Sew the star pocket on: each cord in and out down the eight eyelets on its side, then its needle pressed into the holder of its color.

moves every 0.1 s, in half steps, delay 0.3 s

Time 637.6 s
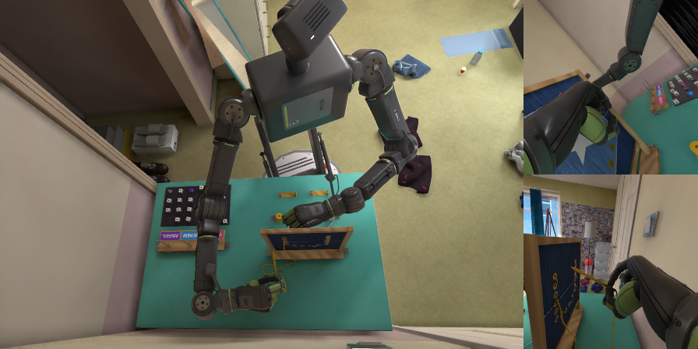C565 R479735272563565542577441475000t520538606i521552608m507545563r490543556l478541551e426730328 L486750318433570475569571515005t518468607i518438608m506457574r490460566l479461560e589750381

R533538519469490485500t501510495
R530530516474492489500
R524520515480494490500
R513508509489496495500
hold
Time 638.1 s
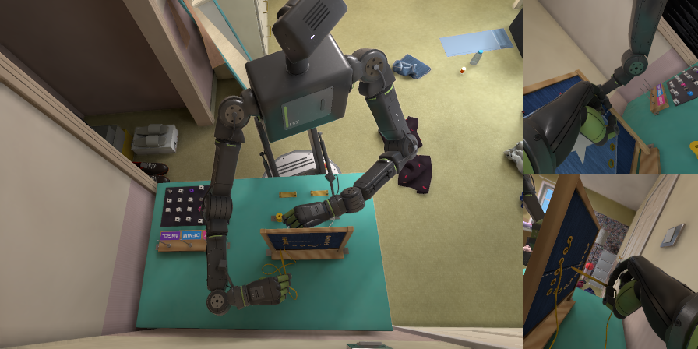C565 R486748275568568528570429503000t520538606i521552608m507545563r490543556l478541551e430736331 L486750318433570475569571515005t518468607i518438608m506457574r490460566l479461560e589749382

R502496504
hold
hold
hold
hold
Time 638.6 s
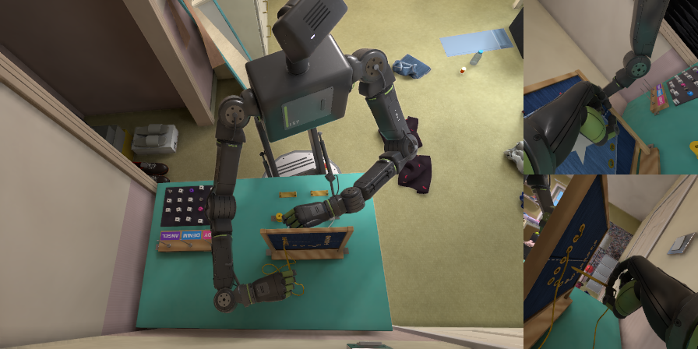C565 R489751276570567524567426512000t520538606i521552608m507545563r490543556l478541551e432738332 L486750318433570475569571515005t518468607i518438608m506457574r490460566l479461560e589749382

hold
hold
hold
hold
R502498501498500499500
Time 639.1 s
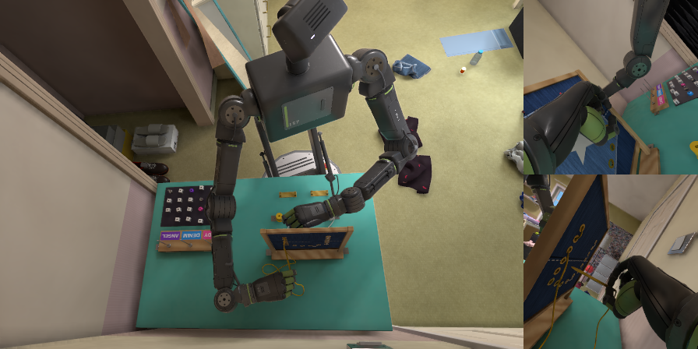C565 R489751276570567524567426511000t520538606i521552608m507545563r490543556l478541551e432738332 L486750318433570475569571515005t518468607i518438608m506457574r490460566l479461560e589749382

hold
hold
hold
hold
hold
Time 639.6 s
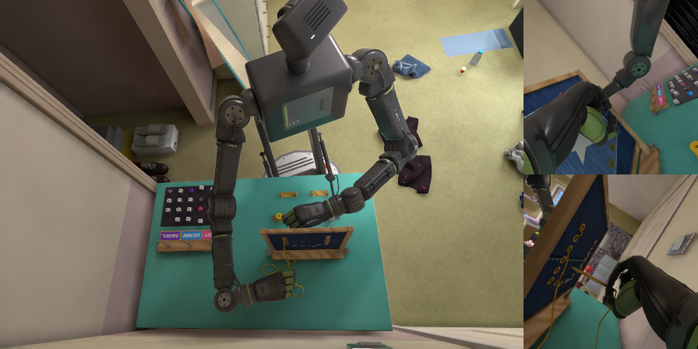C565 R489751276571567524566426512000t520538606i521552608m507545563r490543556l478541551e432738332 L486750318433570475569571515005t518468607i518438608m506457574r490460566l479461560e589749382

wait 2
R503494507497506500500
R505490511494512501500
R506490512494512501500
R505492511496510499500
R502494511
R501498513498502499500
R501498513
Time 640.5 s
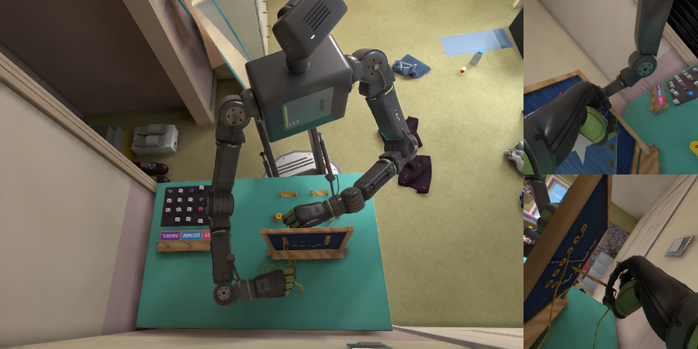C565 R490750277571568517567427510000t520538606i521552608m507545563r490543556l478541551e429742336 L486750318433570475569571515005t518468607i518438608m506457574r490460566l479461560e589749382

R498498513
R496496509
R494498505
R494498505
R495498507
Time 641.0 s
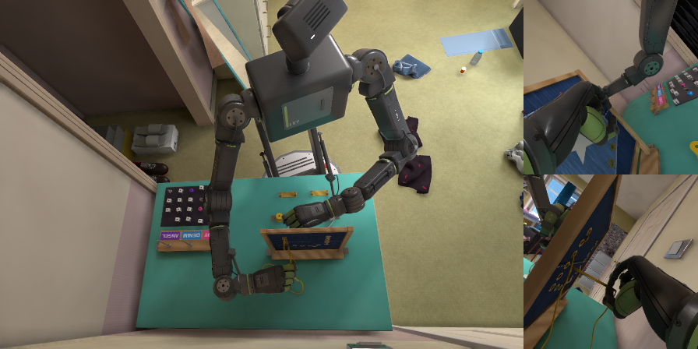C565 R490750279572567514567426509000t520538606i521552608m507545563r490543556l478541551e426745339 L486750318433570475569571515005t518468607i518438608m506457574r490460566l479461560e589749382

R499496509
R499496512
R500498517500498500500
R501498523499494502500
R503496534497486500500
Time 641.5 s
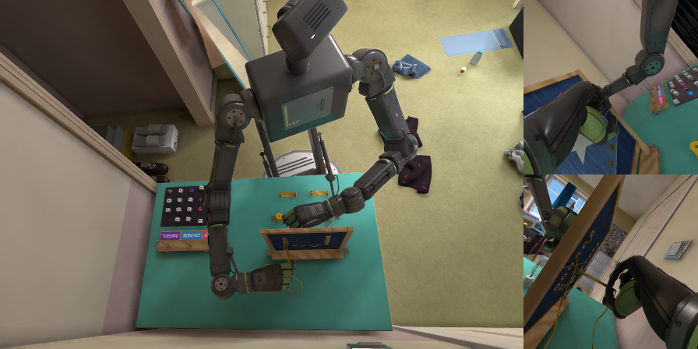C565 R488750280572567514567426509000t520538606i521552608m507545563r490543556l478541551e425745340 L486750318433570475569571515005t518468607i518438608m506457574r490460566l479461560e589749382

R506496543497478500500t502510494
R504498547497480500500
R497498545499488502500
R491498540
R492500536500498500500e475508524
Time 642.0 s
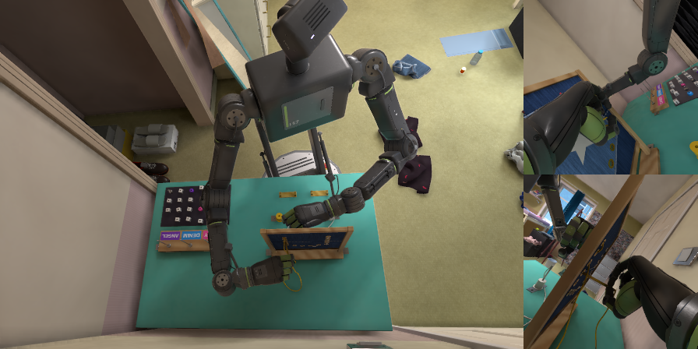C565 R489750288570568520566427517000t520538606i521552608m507545563r490543556l478541551e424746342 L486750318433570475569571515005t518468607i518438608m506457574r490460566l479461560e589749382

R494500523
R499498509
Rt499510494
hold
hold
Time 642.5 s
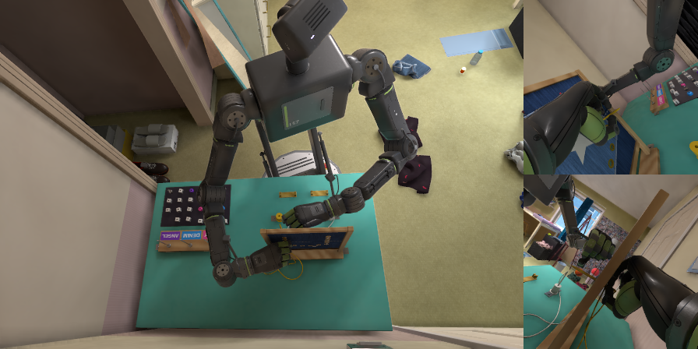C565 R487750298569569524565427521000t521538606i521552608m507545563r490543556l478541551e419749348 L486750318433570475569571515005t518468607i518438608m506457574r490460566l479461560e589750381

hold
hold
hold
hold
hold
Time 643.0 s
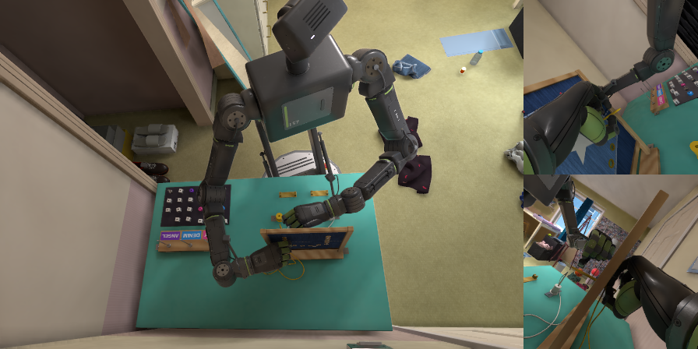C565 R487750297569569524565427521000t520538606i521552608m507545563r490543556l478541551e419749348 L486750318433570475569571515005t518468607i518438608m506457574r490460566l479461560e589750381

hold
hold
hold
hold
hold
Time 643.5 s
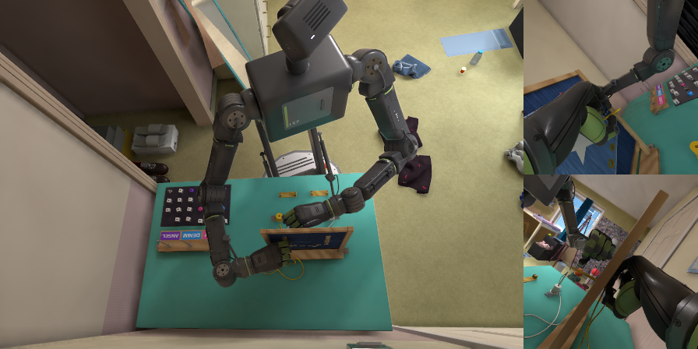C565 R487750297569569524565427521000t520538606i521552608m507545563r490543556l478541551e419749348 L486750318433570475569571515005t518468607i518438608m506457574r490460566l479461560e589750381

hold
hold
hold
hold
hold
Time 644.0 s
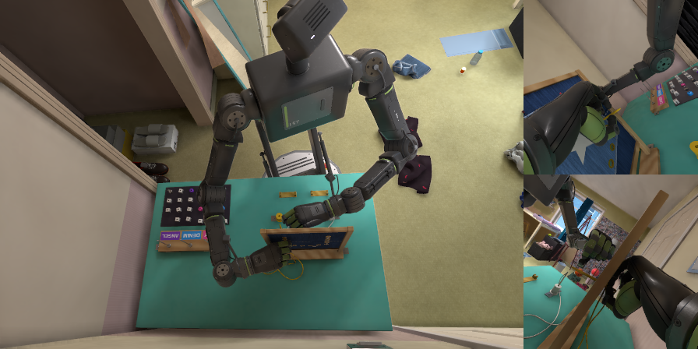C565 R487750297569569524565427521000t520538606i521552608m507545563r490543556l478541551e419749348 L486750318433570475569571515005t518468607i518438608m506457574r490460566l479461560e589750381

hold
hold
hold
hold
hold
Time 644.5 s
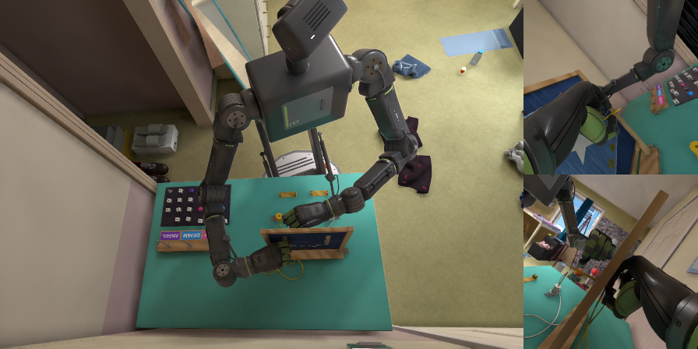C565 R487750297569569524565427521000t520538606i521552608m507545563r490543556l478541551e419749348 L486750318433570475569571515005t518468607i518438608m506457574r490460566l479461560e589750381

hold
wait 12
L488498496496496499500
L474502491491492499500
L470506491491492499500
L473508490496492499500
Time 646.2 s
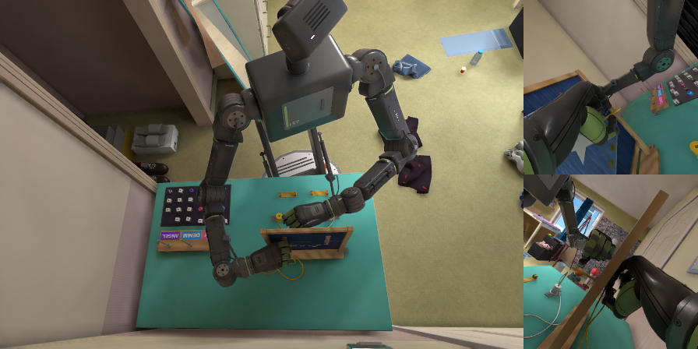C565 R487750297569569524565427521000t520538606i521552608m507545563r490543556l478541551e419749348 L486750318433570475569571515005t518468607i518438608m506457574r490460566l479461560e589750381

L480510490497496500500
L486512495
L493508500
L499500502
hold
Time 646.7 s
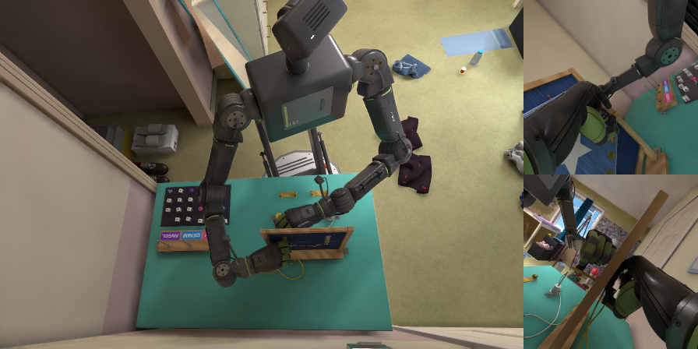C565 R487750297569569524565427521000t520538606i521552608m507545563r490543556l478541551e419749348 L479752314435568467568572515005t518468607i518438608m506457574r490460566l479461560e583751380

Lt500495500i500505500
hold
Li500505500
Li501505500
Li501505500
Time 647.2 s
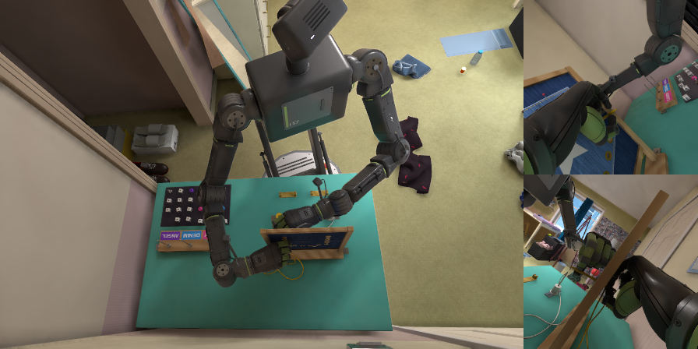C565 R487750297569569524565427521000t520538606i521552608m507545563r490543556l478541551e419749348 L478753314435568467568572514002t518466607i518440608m506457574r490460566l479461560e582751379

Lt500499500i501505500
Lt500501499i500501499
Lt500497497i500504497m500500498r500500498l500500499
Lt501493495i501507495m500500497r500500497l501500497
Lt501491495i501508495m500500497
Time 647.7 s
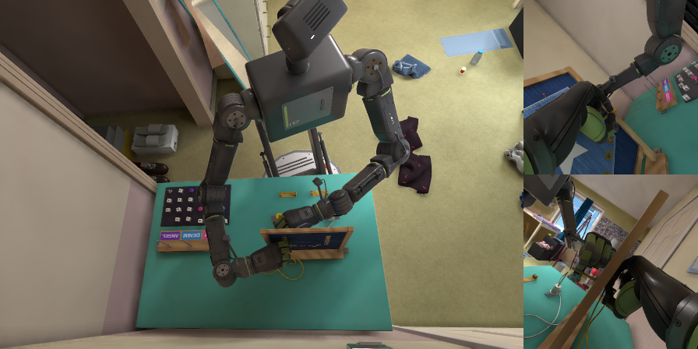C565 R487750297569569524565427521000t520538606i521552608m507545563r490543556l478541551e420749348 L478753314435568467568572514000t518463607i519446608m506457574r490460566l479461560e582751379

Lt501490495i502509495m500500497r500500497
Lm500500497r500500497l500500498
Lm500500497l500500498
Lm500500497r500500497l500500498
Lm500500497r500500497l500499498
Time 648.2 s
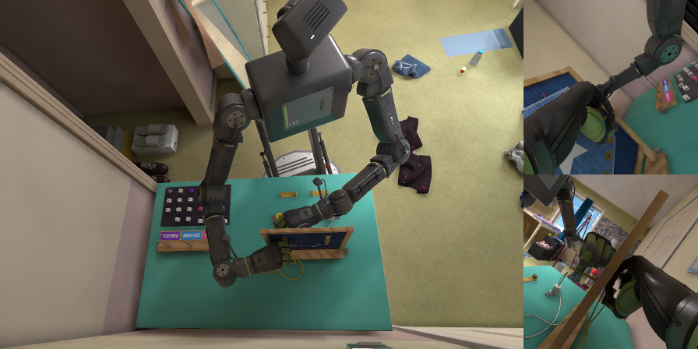C565 R487750297569569524565427521000t520538606i521552608m507545563r490543556l478541551e419749348 L478753314435568467568572514000t518463606i519447608m506457570r490460562l479461557e582751379

hold
Lm500500497r500499498l500499498
hold
Rt499506496i500494495m500500503r500499502l500499501
Rt498499499i499502498m500499506r500498506l501499503 Lm500499498r499499499l500499498
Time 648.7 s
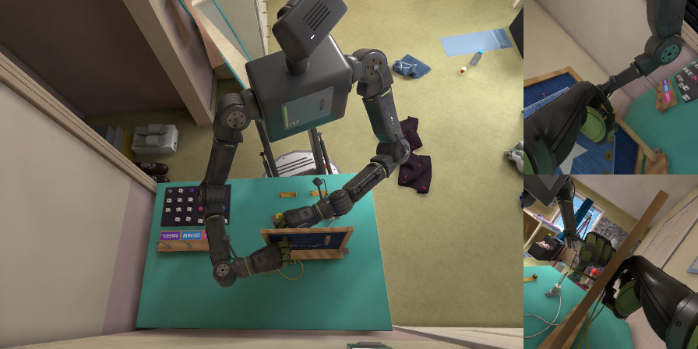C565 R487750297569569524565427521000t520538606i521552608m507545563r490543556l478541551e419749348 L478753314435568467568572514000t518463606i519447608m506456566r491460559l479460553e582751379

Rt498494501i498508500m500499510r500497507l501498507
Ri498509501m500499508r500499507l501499505
Rt499495501i498508501m499500506 Lr500499499
Ri499503500r500501503l500500502
Rr500500502
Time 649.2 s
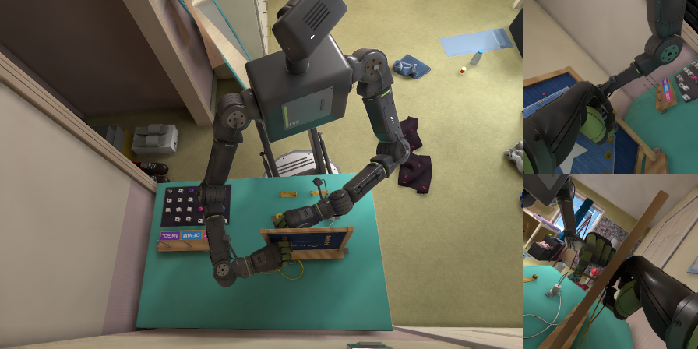C565 R487750297569569524565427521000t518535606i519557607m507544570r490540562l479539555e419749348 L478753314435568467568572515000t518463606i519447608m506455563r490459557l478458551e582751379

Rl500500502
hold
R500496503
R491488499
R481478492 L501498506
R478470482 L495498521
R478468472500502500500 L490500537
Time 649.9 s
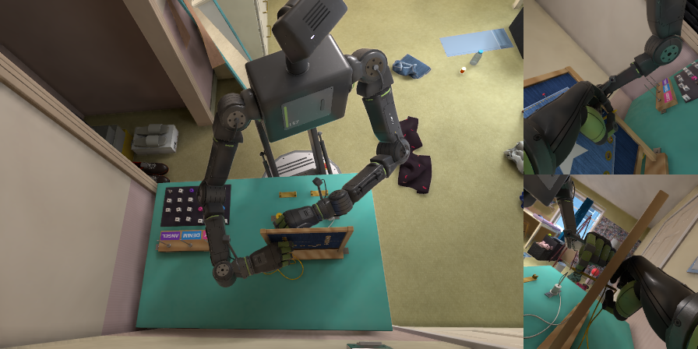C565 R487750297569569524565427521006t517532607i518562608m506544574r490540566l478539559e419749348 L478753314435568467568572514000t518463606i519447608m506455563r490458556l478458551e582751379

R479476468507506505500 L487500552
R483486468514514508500 L490498559502498501500
R484498474523522512500 L504480547509498504500
R483508478530528516500 L519458528519496508500
R485516480533532519500 L538434512530494514500
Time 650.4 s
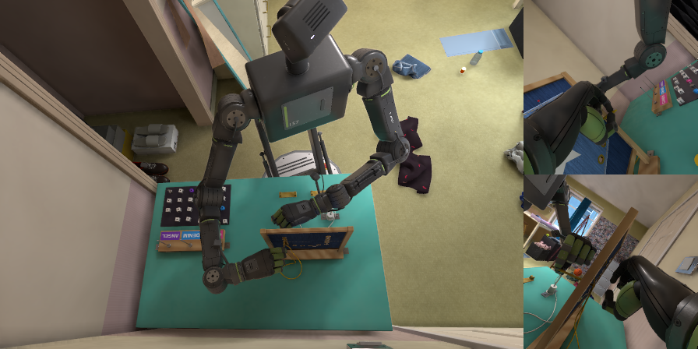C565 R480744290568569524568428516006t517532607i518562608m506544574r490540566l478539559e418743342 L476753322435568467568572515000t518463606i519447608m506455563r490458556l478458551e583754385

R487516481536534518500 L549418503539494518500
R486516485536534518500 L556412498543494519500
R485516487536534518500 L557412492542494520500
R484516488536534518500 L559412490542494520500
R485516490536534518500 L560414489542494520500
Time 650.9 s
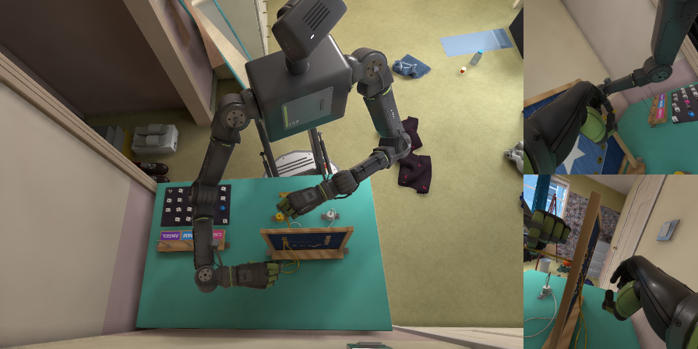C565 R476747284565571527576441475006t517532607i518562608m506544574r490540566l478539559e412742346 L484738328429567481559572536000t518463606i519447608m506455563r490458556l478458551e588753386

R486516492535534520500 L560416484542492520500
R485516494535534520500e466476513 L560416481542492520500
R485512497534534517500 L562418478542494520500
R487512498533530516500 L562422475542494520500
R490510500525522513500 L563424474543494519500
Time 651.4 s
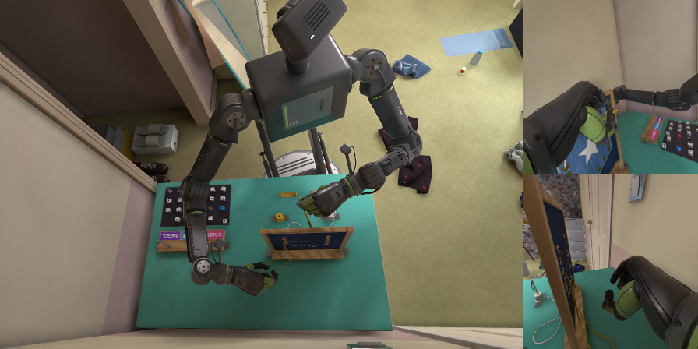C565 R472752281561572531571466438006t517532607i518562608m506544574r490540566l478539559e405740350 L498717325419558500544562564000t518463606i519447608m506455563r490458556l478458551e594747382

R493504500516516509500 L564426469543492519500
R498502503508508506500 L564428465544492521500
L564434462545492523500
L562444458547492521500
L553458457547492521500
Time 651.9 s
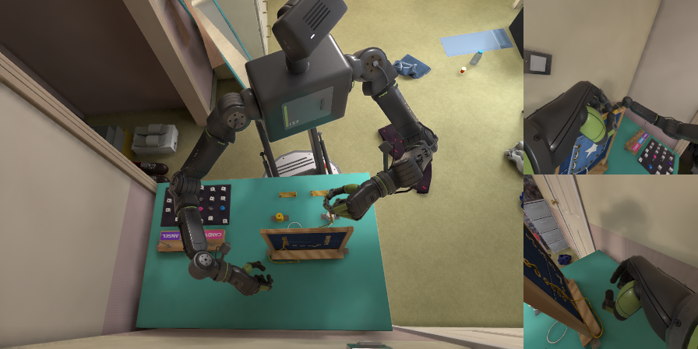C565 R469755280560572535556494417006t517532607i518562608m506544574r490540566l478539559e399735352 L514696317409540515530537588000t518463606i519447608m506455563r490458556l478458551e600736377

L536486460542494520500i502510493r500499500
L517512466534494517500
L502526477522496511500
L494530488511498505500
L494520498506498502500
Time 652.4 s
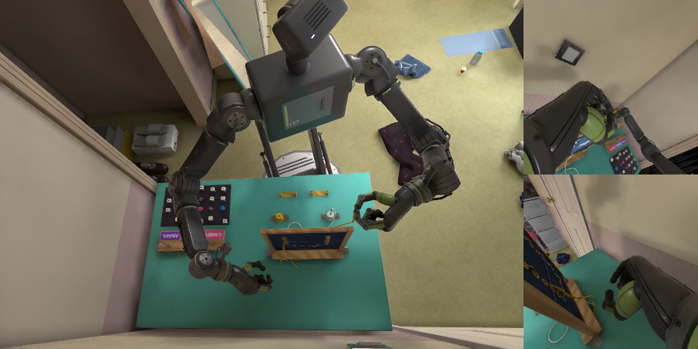C565 R469756280560572536555496417006t517532607i518562608m506544574r490540566l478539559e399734352 L529683305403514520520501598000t517462606i519447608m506455563r490458556l478458551e603728373

hold
L502498504
hold
hold
L500502507496500502500t502492496
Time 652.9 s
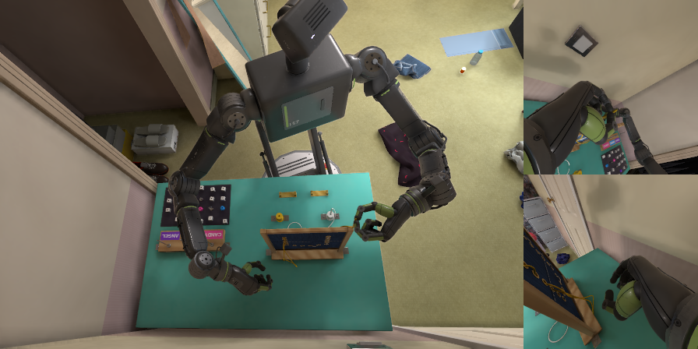C565 R468756280560572536555496417006t517532607i518562608m506544574r490540566l478539559e399734352 L528688301402506519518490598000t518462605i520448608m506455563r490457556l478458551e602730373

L499506512491500506500
L498506513489500505500
L497506510492502504500
L500510507
L503518502499500502500
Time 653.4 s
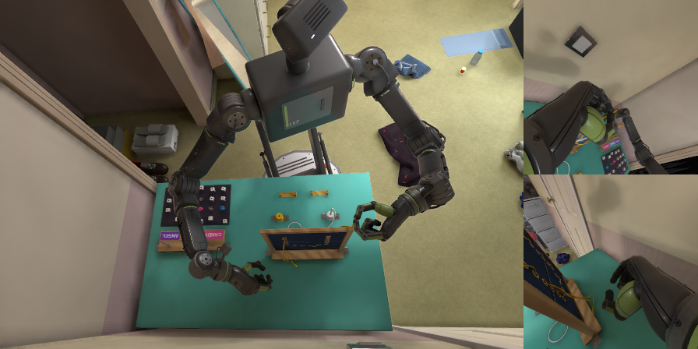C565 R469756280560572536555496417006t517532607i518562608m506544574r490540566l478539559e399734352 L528689302402505518518493598000t518462605i520448608m506455563r490457556l478458551e601732374

L503528502496500502500
L503536500495500504500
L503550500495502504500
L504562498495502504500
L505566496494502505500
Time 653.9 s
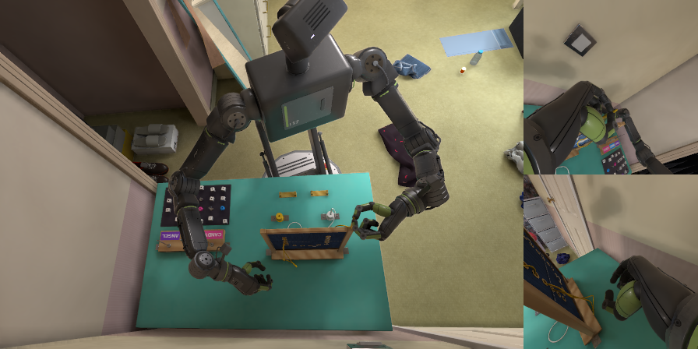C565 R469756280560572536555495417006t517532607i518562608m506544574r490540566l478539559e399734352 L527693303402502519519500598000t520462606i520448608m506455563r490457556l478458551e599738377

L505562496494502505500
L506556499497502505500t497492497i501510493
L504546501498500503500
L502530501499500502500
hold
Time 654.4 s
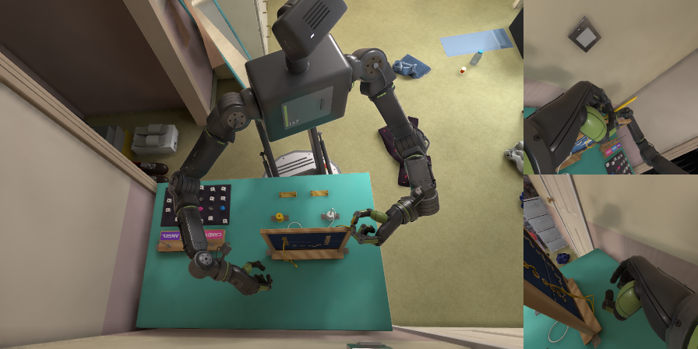C565 R469756280560572536555496417006t517532607i518562608m506544574r490540566l478539559e399734352 L528705302402499520520506598000t521462606i520448608m506455563r490457556l478458551e594745381

hold
hold
hold
L502492504500498500500
L503470510500496503500
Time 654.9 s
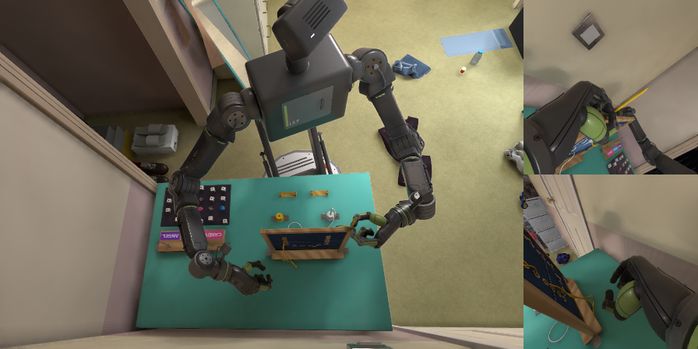C565 R469756280560572536555495417006t517532607i518562608m506544574r490540566l478539559e399734352 L528710302402497520520509598000t521462606i520448608m506455563r490457556l478458551e592748383

L503436512499492504500
R500496503 L504412518498488506500
L504400522499488509500
L503396524499488509500
L501396523500488507500
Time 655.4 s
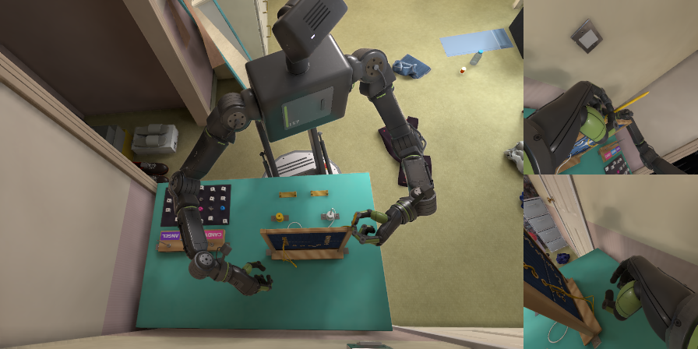C565 R469756280560572536555496417006t517532607i518562608m506544574r490540566l478539559e399734352 L529703303402496517517509598000t519462607i520448608m506455563r490457556l478458551e594747383

L501396523500488507500
L500396524500490507500
L498396523500490507500
L497396525500490507500
L496396527500490507500
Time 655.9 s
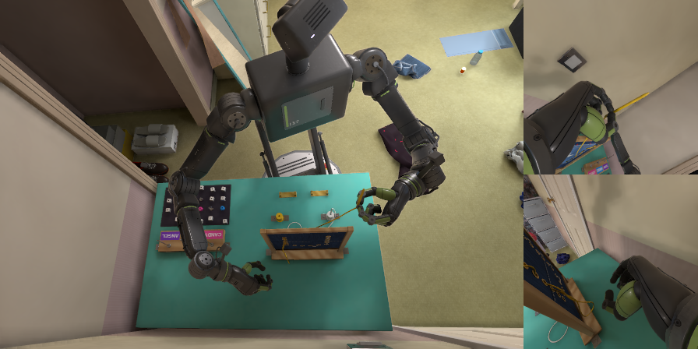C565 R468756280560572536555496417006t517532607i518562608m506544574r490540566l478539559e399734352 L529676308401489506505510599000t519462607i520448608m506455563r490457556l478458551e602737379

L496396527500490507500
L496396527500490507500
L495396528500490507500
L493398527500492507500
L493398527498492506500
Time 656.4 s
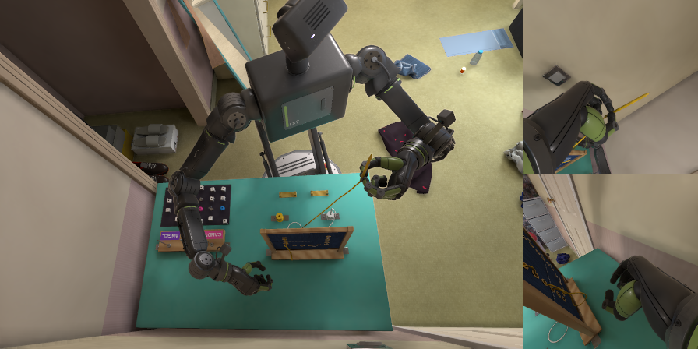C565 R469756280560572536555496417006t517532607i518562608m506544574r490540566l478539559e399734352 L528647313401484497495511599000t519462607i520448608m506455563r490457556l478458551e605721370

L492396529498492506500
L492396529498492506500
L492398529501492506500
L492398529501492506500
L491398530498492506500
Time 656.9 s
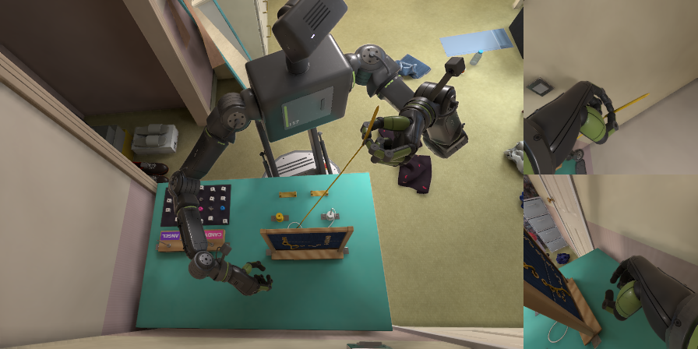C565 R468756280560572536555496417006t517532607i518562608m506544574r490540566l478539559e399734352 L525619319403478489486511598000t519462607i520448608m506455563r490457556l478458551e602700361

L491398530498492506500
L489400529499492504500
L489406529499494504500
L490416527499494504500e485420524
L495436521e500434532
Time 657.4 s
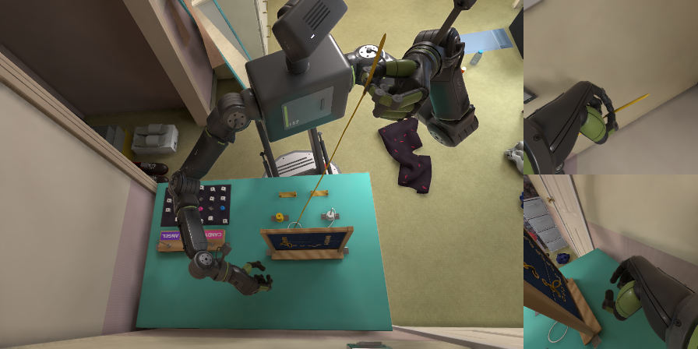C565 R468756280560572536555496417006t517532607i518562608m506544574r490540566l478539559e399734352 L523592326405474482478511597000t518462607i520448608m506455563r490457556l478458551e596676358

L500454517500496503500e500454524
L501476508
hold
L502500501
hold
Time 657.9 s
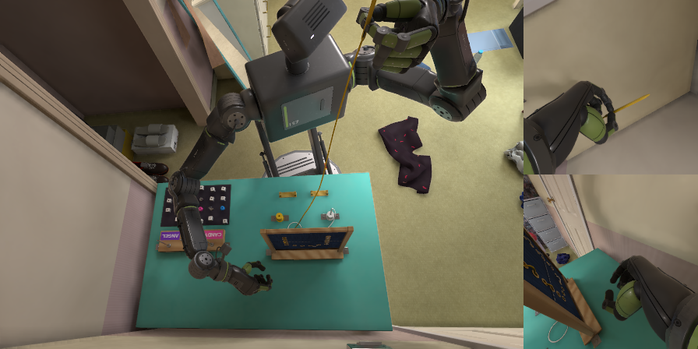C565 R468756280560572536555496417006t517532607i518562608m506544574r490540566l478539559e399735352 L520572331407471477473510596000t518462607i520448608m506455563r490457556l478458551e592656364

hold
hold
L503498507
L504498508
L503498507
